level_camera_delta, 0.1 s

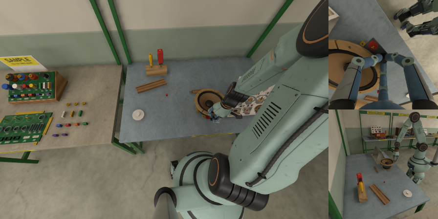R 313 627 291, -2 100 -1, -92 -2 -40, 9, tips 0 -11 145, 11 7 146, -12 7 146. Base. Camera 751, 0 87 48, 100 0 0

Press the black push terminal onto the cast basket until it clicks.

R500505500500500500499t500516491i473489481m527489481 B500500500
